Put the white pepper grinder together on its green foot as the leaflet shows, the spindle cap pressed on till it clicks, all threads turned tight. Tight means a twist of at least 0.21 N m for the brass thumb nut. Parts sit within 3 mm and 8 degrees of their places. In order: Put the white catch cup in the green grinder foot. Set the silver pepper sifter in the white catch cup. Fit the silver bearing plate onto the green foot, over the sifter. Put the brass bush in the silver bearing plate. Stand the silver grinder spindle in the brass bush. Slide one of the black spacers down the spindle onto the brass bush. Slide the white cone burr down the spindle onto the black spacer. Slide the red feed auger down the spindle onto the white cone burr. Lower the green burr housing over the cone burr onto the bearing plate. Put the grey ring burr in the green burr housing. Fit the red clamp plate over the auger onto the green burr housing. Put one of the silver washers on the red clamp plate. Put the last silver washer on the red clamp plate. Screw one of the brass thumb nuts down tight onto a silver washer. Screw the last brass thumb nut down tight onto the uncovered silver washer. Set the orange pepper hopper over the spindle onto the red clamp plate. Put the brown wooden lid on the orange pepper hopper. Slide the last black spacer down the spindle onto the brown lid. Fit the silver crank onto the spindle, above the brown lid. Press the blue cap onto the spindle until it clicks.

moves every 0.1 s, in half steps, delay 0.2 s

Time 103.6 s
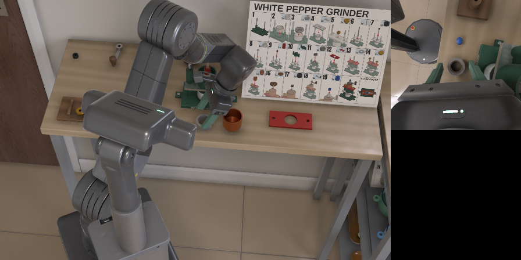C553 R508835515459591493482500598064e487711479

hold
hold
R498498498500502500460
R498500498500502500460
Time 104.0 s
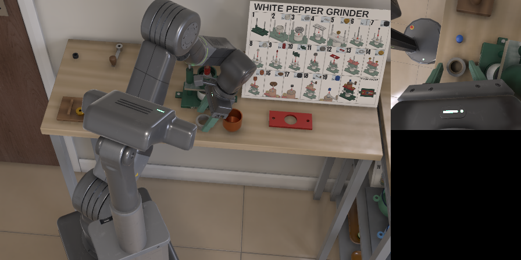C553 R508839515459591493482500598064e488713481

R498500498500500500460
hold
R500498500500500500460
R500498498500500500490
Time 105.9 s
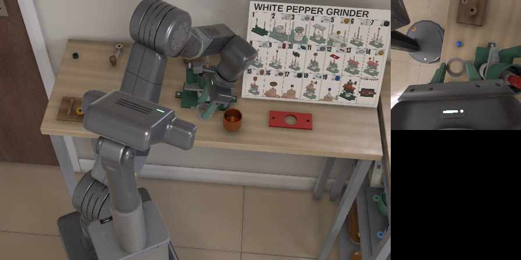C553 R508824516460591493483499598048e484706474

R501402520
R500406528
R499408535
R500408538
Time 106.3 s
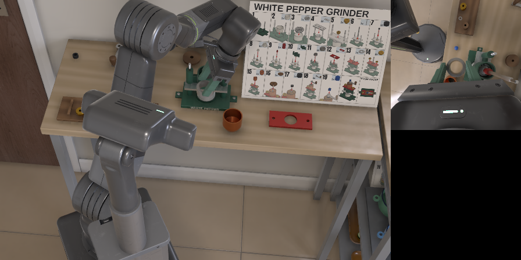C553 R508801519460591493483500598048e477700466

R501420546
R501438557
R502464562
R501484561
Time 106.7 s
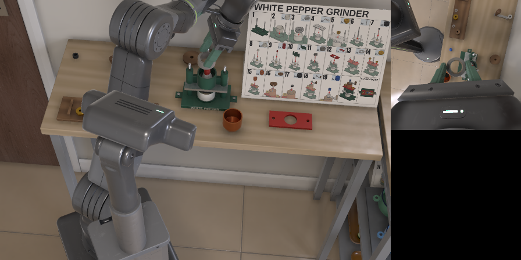C553 R509784527460591493483500598048e475699465

R501500546
R501506530500500500500
R498504514
hold
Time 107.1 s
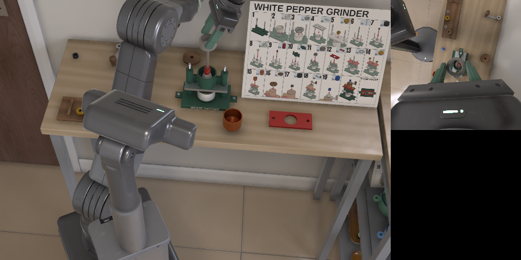C553 R510780541459591493482500598048e477703473

hold
hold
R502508498
R502520498
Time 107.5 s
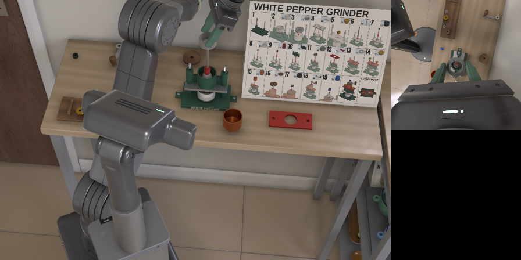C553 R509781542459591493482500598048e478704475

R502540498
R499556496
R500566498
R500568498
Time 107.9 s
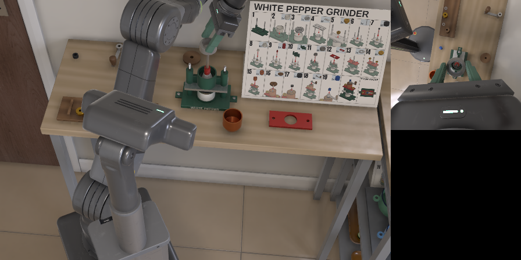C553 R510786542459591493482500598048e478705476

R498568498
R498566498
R499558496
R499548496
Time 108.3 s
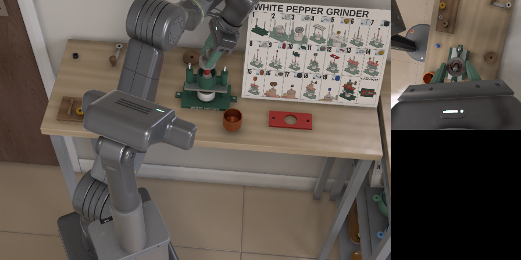C553 R510803542459591493482500598048e481709480

R500534498
R500522498
R498510498
hold
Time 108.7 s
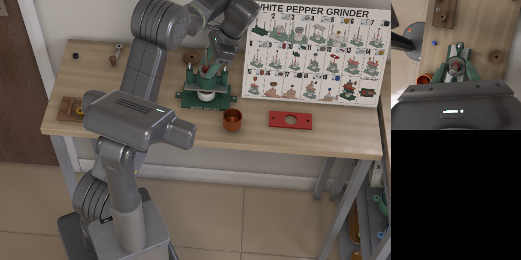C553 R510813542459591493482500598048e483712484

hold
hold
R500498498502500500510
hold
hold
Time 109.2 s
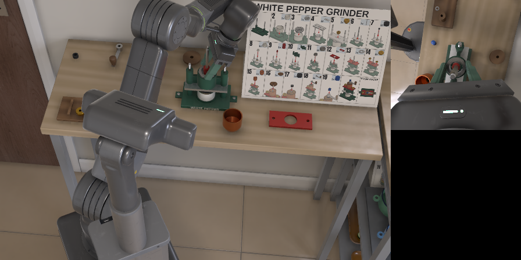C553 R510814542459591493482500598048e483713484

hold
hold
hold
hold
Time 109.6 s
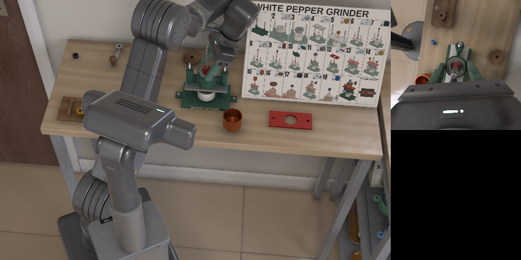C553 R510814542459591493482499598056e483712484

hold
R500492498
R500482498500500498500
R507470495499502496500
R517462491501504494500
R536462486503504491500
